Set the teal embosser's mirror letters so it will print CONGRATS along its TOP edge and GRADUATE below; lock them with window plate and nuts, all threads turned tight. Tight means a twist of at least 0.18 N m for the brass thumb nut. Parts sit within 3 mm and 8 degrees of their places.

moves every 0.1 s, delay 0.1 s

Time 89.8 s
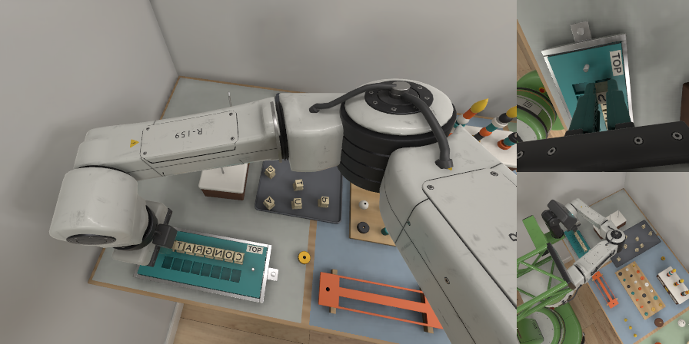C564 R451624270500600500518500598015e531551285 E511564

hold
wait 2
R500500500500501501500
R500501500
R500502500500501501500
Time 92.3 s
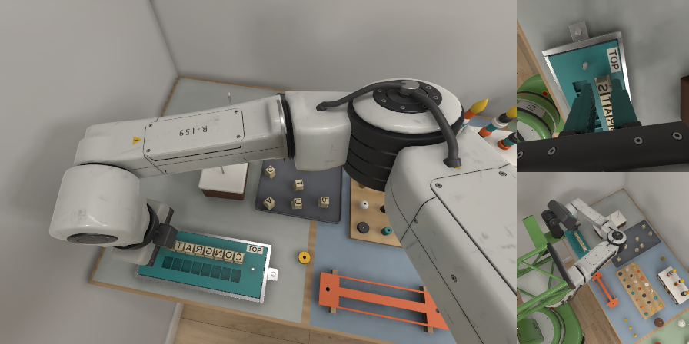C564 R454619270499600501528500596024e535550286 E511564

R542480502500529500500
R546490502500533500500
R546496503499534499500
R544499505499535499500
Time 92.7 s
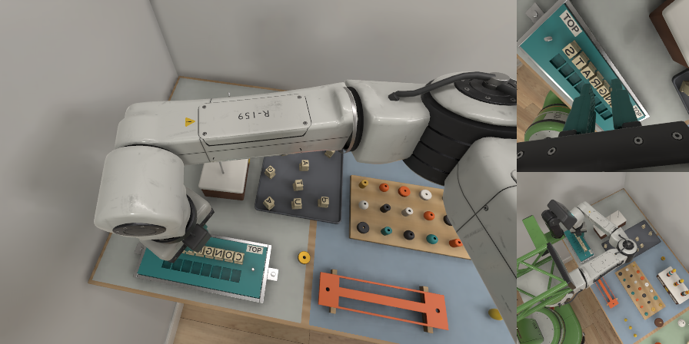C564 R473613271499600501568500574024e555550285 E511564

R541500509499535499500
R538500513500535500500
R534500518500534500500e535509485
R530500523500534499500
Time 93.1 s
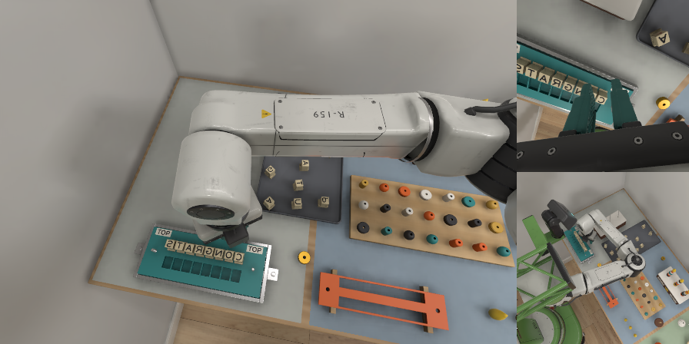C564 R487613275499600501593500536024e568552280 E511564

R526500529499535499500
R522499534500535500500
R518500537500535500500
R514500540500534500500
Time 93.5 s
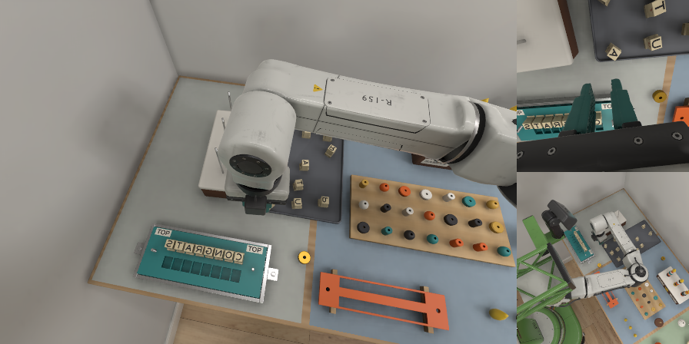C564 R499613291500600500598500479024e580555274 E511564

R512503544500534500500
R512507545500533500500
R511515539500528500500
R508520530501521500500
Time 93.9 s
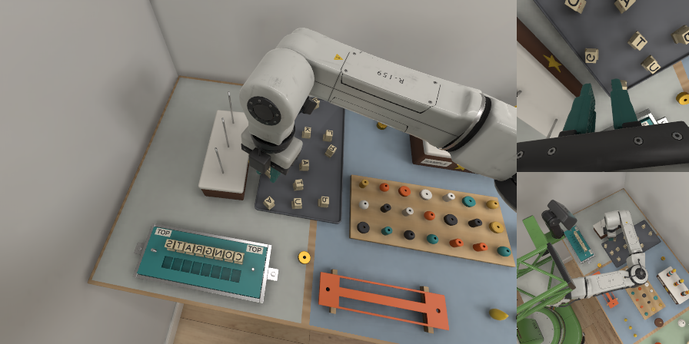C564 R504617309500600499577500436024e579556274 E511564

R504520517501513500500
R501516507501506500500
R500509502
hold
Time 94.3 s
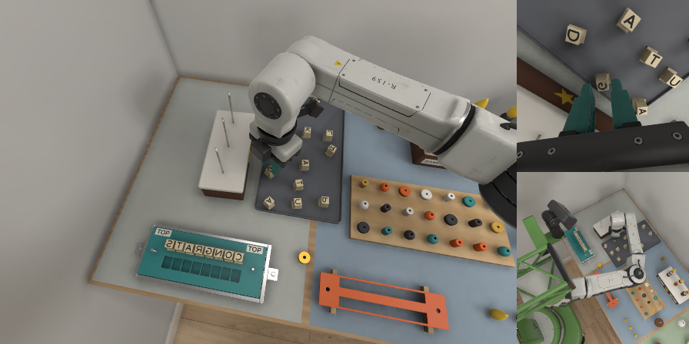C564 R505623313500600500568500427024e578560273 E511564

R500500499500500500500
hold
R500501499
R500506500
R500513500
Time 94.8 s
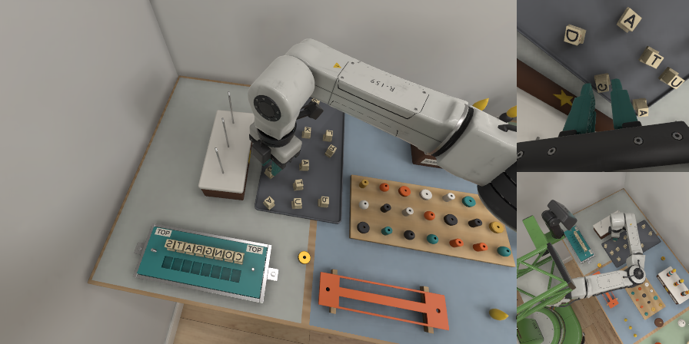C564 R505625313500600500568500427024e577560273 E511564

R499514500
R500511500
R500506500
hold
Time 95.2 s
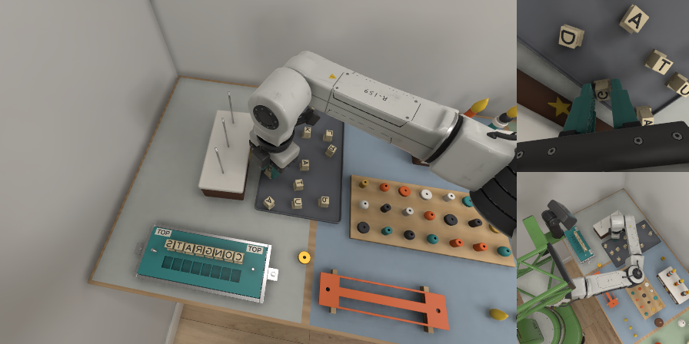C564 R505629313500600500568500427024e577562272 E511564

hold
R500500499500500500484
hold
hold
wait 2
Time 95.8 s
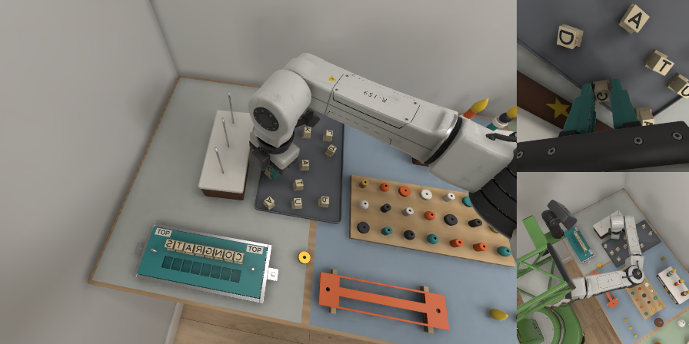C564 R505630313500600500568500427018e577562272 E511564

hold
hold
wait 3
R500488500e500498501
R499475499500499500500
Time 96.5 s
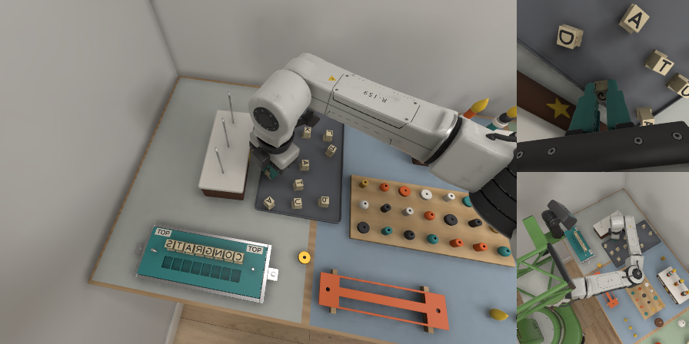C564 R505629313500600500568500427015e577562272 E511564

R498466495500491500500
R496464489500482500500
R492468479500474500500
R489477471500469499500
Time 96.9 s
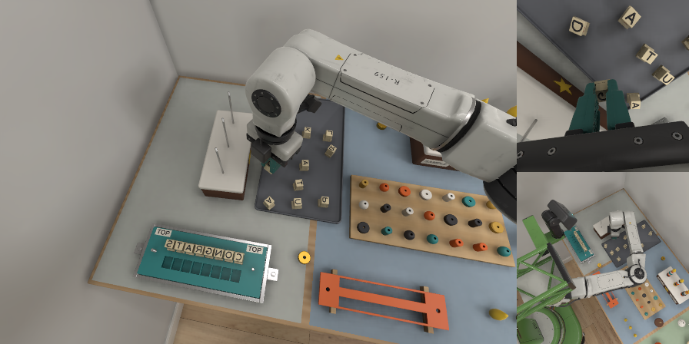C564 R504615310500600501580501440015e579555275 E511564

R488487468500467499500
R488493469499467500500
R489497470499467500500
R489498471499467500500
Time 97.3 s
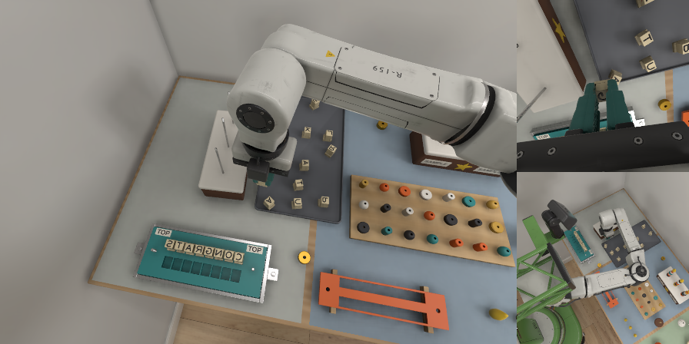C564 R499610297500600500599500485015e578551277 E511564

R489499471500467500500e495498503
R489499472500467500500
R489500472499467500500
R489500472499467500500
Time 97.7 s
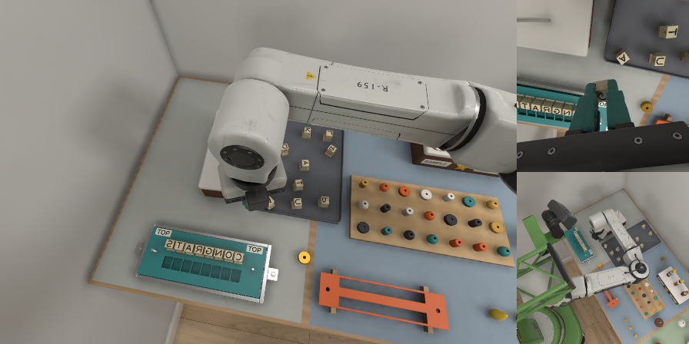C564 R494610284500600500594500534015e576550278 E511564

R489500472500467500500
R489501471500467500500
R489502469500467500500
R489504467500467500500
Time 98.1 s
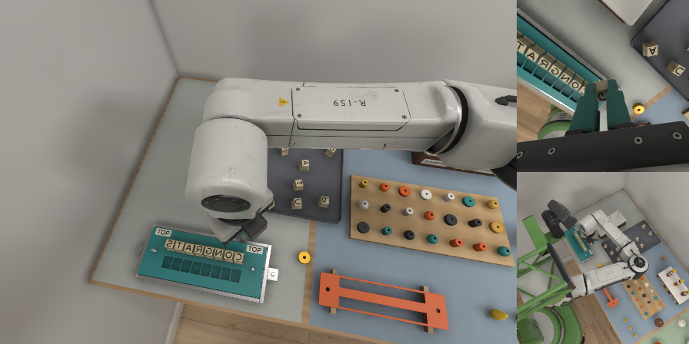C564 R489610272500600500567499575015e570547281 E511564

R489508465499468500500e481504505
R490513466499470500500
R495521474500478500500
R500526484500486500500
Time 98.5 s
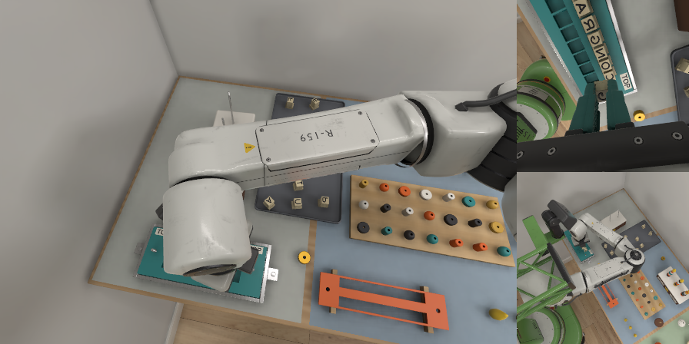C564 R485615258500600500527500596015e562549283 E511564

R502524492
R502517496
R501509498500500501500
hold
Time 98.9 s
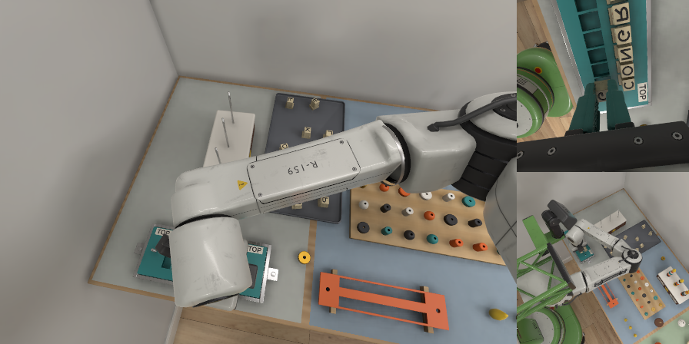C564 R485624255500600500519500598015e563553282 E511564

hold
hold
R501501501
R501502501500499500500
R501503501
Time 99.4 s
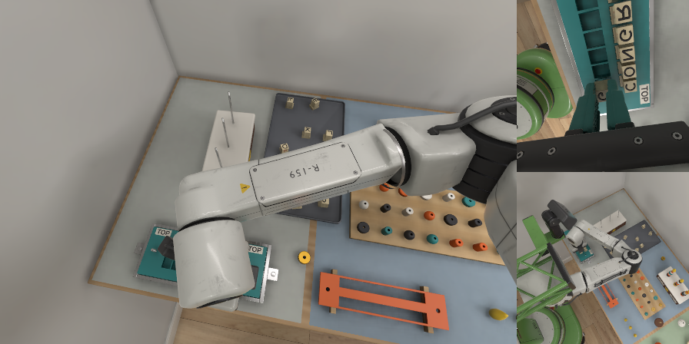C564 R486625255500600500518500598015e563553282 E511564

R500503500
R500502500
R500502500
hold
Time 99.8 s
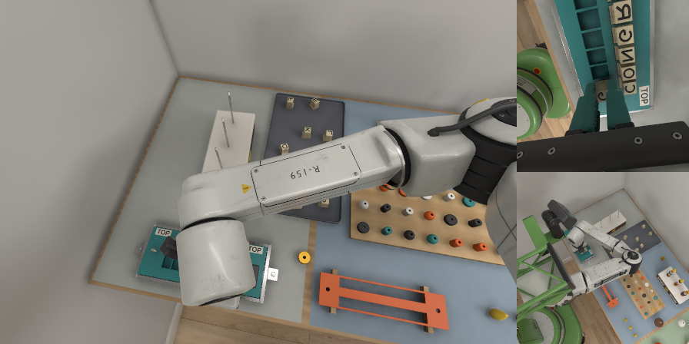C564 R486626255500600500518500598015e563554281 E511564

hold
R500500500
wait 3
R500502500
R500504500500500500510
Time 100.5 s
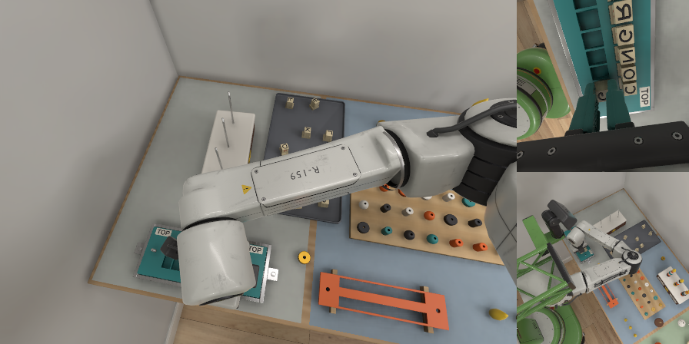C564 R486626255500600500518500598015e563554281 E511564

R500503500500500500509
hold
hold
hold
